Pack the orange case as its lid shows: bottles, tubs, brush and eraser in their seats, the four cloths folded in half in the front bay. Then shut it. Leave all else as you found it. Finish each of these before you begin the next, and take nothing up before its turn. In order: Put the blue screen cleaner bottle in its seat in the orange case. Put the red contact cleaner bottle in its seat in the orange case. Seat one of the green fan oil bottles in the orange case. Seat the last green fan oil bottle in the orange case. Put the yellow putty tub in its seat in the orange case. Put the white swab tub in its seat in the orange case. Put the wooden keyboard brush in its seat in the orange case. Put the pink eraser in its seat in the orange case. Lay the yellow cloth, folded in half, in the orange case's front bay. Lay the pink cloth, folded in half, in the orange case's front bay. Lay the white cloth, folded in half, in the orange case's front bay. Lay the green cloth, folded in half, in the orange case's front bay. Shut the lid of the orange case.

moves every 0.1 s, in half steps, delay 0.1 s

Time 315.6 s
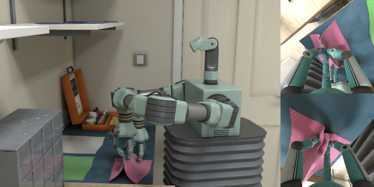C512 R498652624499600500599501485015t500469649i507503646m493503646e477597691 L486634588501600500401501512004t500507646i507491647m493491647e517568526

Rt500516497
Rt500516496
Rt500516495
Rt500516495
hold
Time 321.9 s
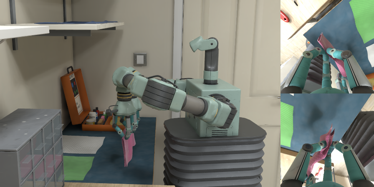C512 R490619632501600500598499482003t500491647i507508647m493507647e480572699 L484614595500600500402500518004t500507646i507491647m493491647e516556531

B501494440
B500493433
B500493428
B501492423
B501492420
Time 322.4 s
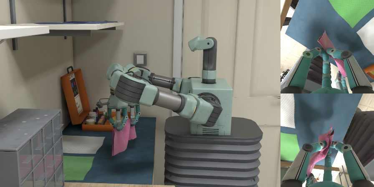C512 R490619659501600499591499460004t500491647i507508647m493507647e495572724 L475614624500600500409500540004t500506645i507491647m493491647e493556553

L502498500 B501492420
B500492421
B501492424
B501493429
B501494436
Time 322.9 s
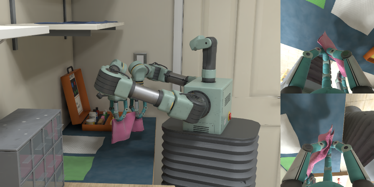C512 R499619689500600499576499435004t500491646i507508647m493507647e522572751 L474614660500600500424500565004t500506645i507491647m493491647e470556587

R502498498502500500500 B500494444
B500495454
B500496464
B500498475
B500499487
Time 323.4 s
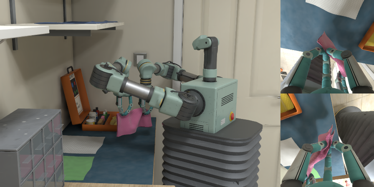C512 R509619707500600500563500422004t500491646i507508647m493508647e546572765 L479613683500600500437500578004t500506645i507491647m493491647e461556615

hold
hold
hold
hold
hold
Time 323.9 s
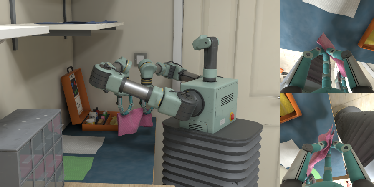C512 R509619708500600500563500422004t500491646i507508647m493508647e547572765 L479614684500600500438500578004t500506645i507491647m493491647e461556616

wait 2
R499498508502498500500 L499496504502498500500
R493498517502496500500 L496496511502496500500
R484496534504490501500 L492494523504490501500
R475496546506486501500 L488494534506486503500
R469496558508484503500 L486492542508484503500
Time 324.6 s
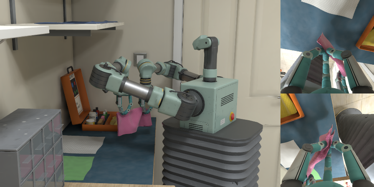C512 R507619712500600502566501425004t500491646i507508647m493508647e548570766 L478613687500600502434499575004t500506645i507491647m493491647e461556618

R466496563508482503500 L484492546508482503500
R464496567508482503500 L481492549508480503500
R461496568509480504500 L481492549508480503500
R461496568509480504500 L481492549507480505500
R461496568509480506500 L483492550509480506500
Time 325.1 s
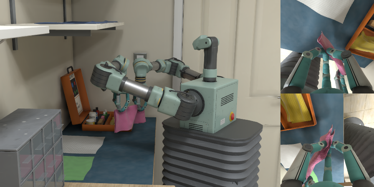C512 R499619724498600507574506433004t500491646i507508647m493507647e551567768 L474612696497600506426494567004t500506645i507491647m493491647e461557623

R461496568509480506500 L483492552509480506500
R462496566509480506500 L483492552509480506500
R462496566509480506500 L483492552507480505500
R462496566509482506500 L483492552507480505500
R460496566507482505500 L483492552507482505500
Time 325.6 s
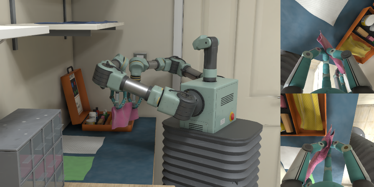C512 R490618740493599512583513446004t500491646i507508647m493507647e554564769 L469611708492599511417487554004t500506645i507491647m493491647e463557632

R460496566507480505500 L483492552507482505500
R460496564507480505500 L483492552509480506500
R460496564509480506500 L485492552509480508500
R460496564509482506500 L485492552507480507500
R460496564509482508500 L485490552507480507500
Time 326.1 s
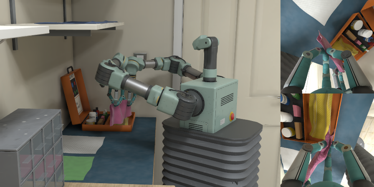C512 R481618753488598516589518459003t500491646i507508647m493507647e554563769 L465610719486598515411481541004t500506645i507491647m493491647e465557640

R460496564507482507500 L485492552507482507500
R461496562507480507500 L484492554507482507500
R459496562507480507500 L484492554507482507500
R459496562507480507500 L484492554507480507500
R459496562507482507500 L484492554507480507500
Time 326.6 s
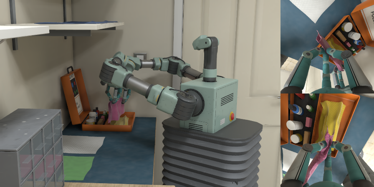C512 R473618766482597518593523471003t500491646i507508647m493507647e553565769 L462609729481597516407476529004t500506645i507491647m493491647e468557648

R459496560507482507500 L484492554505480507500
R459496560507482507500 L484492556505482507500
R461496560506482509500 L486492556505482507500
R461498560506482509500 L484494556506482509500
R461502558506484509500 L484498554506482509500
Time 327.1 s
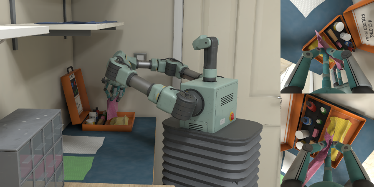C512 R463618780474595519595529486004t500491646i507508647m493507647e550568766 L458607742473595516405471514004t500506645i508491647m493491647e475557662

R462510554506486511500 L481506549506486509500
R465518549506490511500 L479514547506490509500
R468528541508494514500 L477524541506494509500
R473532536508498514500 L477528537506498509500
R479530527506500511500 L479528527505500507500
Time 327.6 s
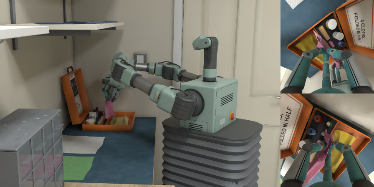C512 R456621790466592521593536493004t500491646i507508647m493507647e546572764 L454610752467593518406465506004t500506645i508491647m493491647e480560670

R485522518505500509500 L485520518
R492512509503500507500 L490512508503500505500
hold
hold
hold
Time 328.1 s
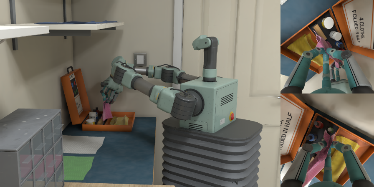C512 R453625794462589523591541494004t500491646i507508647m493507647e545577764 L451614755464591520408462506004t500506645i508491647m493491647e482564673

hold
hold
R505498495 L503498494
R505498493
L501496492
L501496494
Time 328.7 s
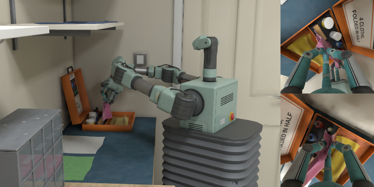C512 R453626793462589523591541494004t500491646i507508647m493507647e545577765 L451614755464591520408462506004t500506645i508491647m493491647e481564673

hold
hold
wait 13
R503500494 L501502496
R501506496 L501506496500500498500
R501514496 L499516496
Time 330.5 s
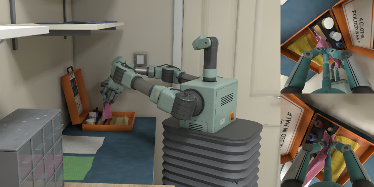C512 R453626793462589523591541494004t500491646i507508647m493507647e546577765 L451615755464591520408462506004t500506645i508492647m493491647e481565673

R501520496 L499524496
R503524494 L501530496
R507524495 L507532495
R513524496 L513528494
R519520497 L521524496
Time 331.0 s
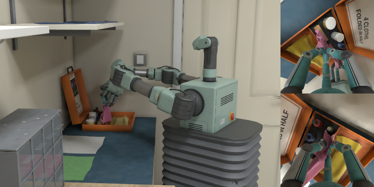C512 R453630793462589523591541494004t500491646i507508647m493507647e546579765 L451620755465591520407463506004t500506645i508492647m493491647e480567673

R525518496 L529522495
R527514495 L533520496
R529512495 L536518494
R528510493 L536516494498500498500
R527510495 L536518494
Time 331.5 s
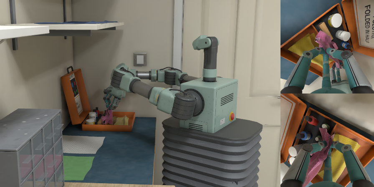C512 R457634793461589523591541494004t500491646i507508647m493507647e551581770 L456625755464591520407463506004t500506645i508492647m493491647e479569672

R525510494500500502500 L538518495499500496500
R525512494e517522517 L538518495501500496500
R525512494e522518516 L536518494501500496500
R523512494e516520513 L534518494501500496500
R523512496502500502500e516514513 L534520494
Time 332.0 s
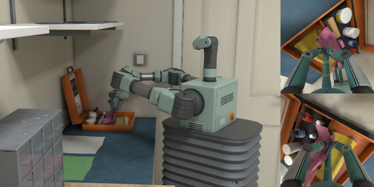C512 R462637792461589523591542494004t500491646i507508647m493507647e556583775 L463629754466592519407465506004t500506645i508492647m493491647e478570672

R521512496 L533520496
R523516496 L533522496500500498500
R523514496500502502500 L533522496
R521512496 L534520494501500496500
R521514494500500502500 L534522494
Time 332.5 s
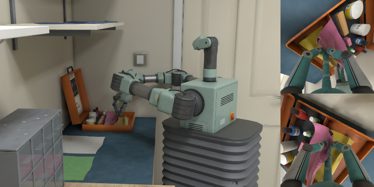C512 R466640792460588524590543494004t500491646i507508647m493507647e561585778 L470634754468593519406466506004t500506645i508492647m493491647e478573672

R517514495 L529520495
R515510495 L523516496
R511506496 L517510495
hold
hold
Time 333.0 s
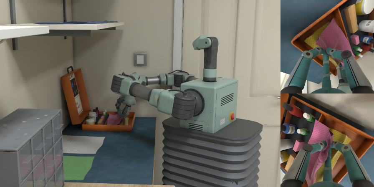C512 R470643792459588523590544494004t500491646i507508647m493507647e565587781 L475638753469593519406468506004t500506645i508492647m493491647e478575673

R503498496
hold
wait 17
R503498496 L503500496
R505498497 L505504497
R511502498 L509508497498500498500
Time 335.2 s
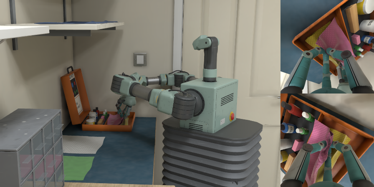C512 R470644791459588523590543494004t500491646i507508647m493507647e565587781 L476638753469593519406468506004t500506645i508492647m493491647e478575673

R514504499 L511512498
R517506497 L513516496
R517506497 L513520496500502498500
R517506497502500500500 L513520496
R517508497 L513522496
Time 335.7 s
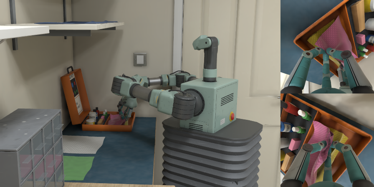C512 R473645792459588523590544494004t500491646i507508647m493507647e567588782 L478642753471594519405469507004t500506645i508492647m493491647e479577674

R517508497 L511520496
R517506497 L511520496
R513504496 L509514495
R509502497 L507510495
R505500497 L505504497
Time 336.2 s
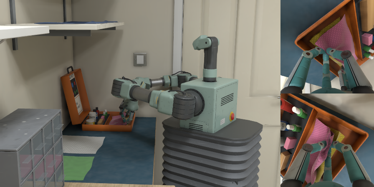C512 R476647791459588524590544494004t500491646i507508647m493507647e570589783 L480646753471594519405469507004t500506645i508492647m493491647e479580674

hold
R501496496500500502500
hold
hold
hold
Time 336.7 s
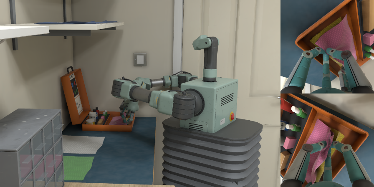C512 R476648791458588524589544494004t500491646i507508647m493507647e571589784 L480647753471594519405469507004t500506645i508492647m493491647e479581674

hold
hold
R500496498
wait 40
Rt500495499i503498500m497498500
Rt500492498
Rt500484504
Rt500478506
Rt500478505i501500500
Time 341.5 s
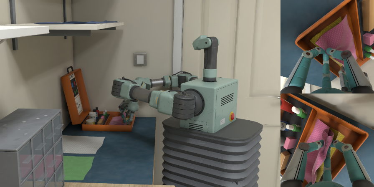C512 R476647792458588524589544494010t500483646i509506647m490505647e571589784 L480647753471594519405469507004t500506645i508492647m493491647e479581674

Rt500478502
Rt500480500
Rt500480499
Rt500482498
Rt500483497
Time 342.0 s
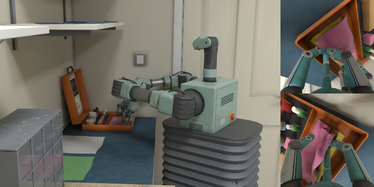C512 R476647792458588524589544494033t500449651i510506647m490505647e571589784 L480647753471594519405469507004t500506645i508492647m493491647e479581674

Rt500486496
hold
hold
hold
Rt500499500 Lt500510499i502502499m497503499
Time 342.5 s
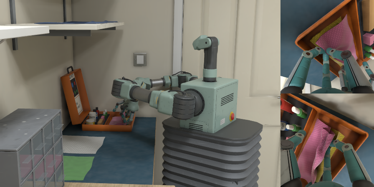C512 R476647792458588524589544494046t500430647i510506647m490505647e571589784 L480647753471594519405469507004t500506645i508492647m493491647e479581674

Lt500509499
Lt500520506
Lt500522506
Lt500522505
Lt500522502
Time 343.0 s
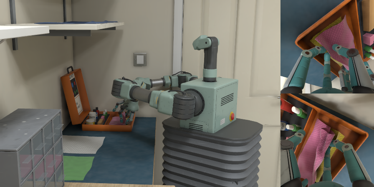C512 R476647792458588524589544494047t500429647i510506647m490505647e571589784 L480647753471594519405469507021t500532650i510494646m490494646e479581674

Lt500522500
Lt500521499
Lt500519497
Lt500518496
Lt500513497
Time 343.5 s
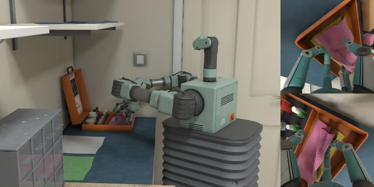C512 R476647792458588524589544494047t500429647i510506647m490505647e571589784 L480647753471594519405469507040t500560649i510494646m490494646e479581674

hold
hold
R505494497 L501496496
R511492498 L501492496
R519486497 L503486494
R527482497 L505482495
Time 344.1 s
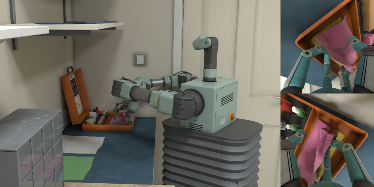C512 R476647791458588524589544494047t500429647i510506647m490505647e571589784 L480647753471594519405469507047t500570647i510494646m490494646e479581674

R531476495500500498500 L507476495
R531472495 L507472495
R527466497501500496500 L507466495
R523462496501500496500 L505464495
R517460497499500494500 L503462494500500498500
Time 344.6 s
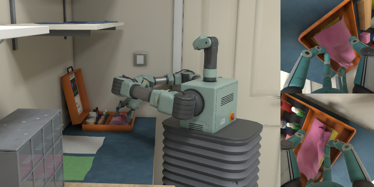C512 R482643791459588524590544494047t500429647i510506647m490505647e576586786 L481642753471594519405469507047t500570647i510494646m490494646e479578674

R511458498499500492500 L501460494
R502454498498500487500 L499458496501498496500
R496454497499500486500 L496458497499498494500
R494452497499500484500 L494458497
R492454497499500482500 L492456497499500494500
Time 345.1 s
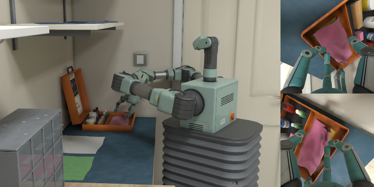C512 R484635792464591523592538494047t500429647i510506647m490505647e575580785 L481635752473594519404471506047t500570647i510494646m490494646e479573673

R492456499499500482500 L492456497501500494500
R490458498499500484500 L493460495501500494500
R492466499500500486500 L494468497501500494500
R494474497500500490500 L496476497
R497482495 L498484498
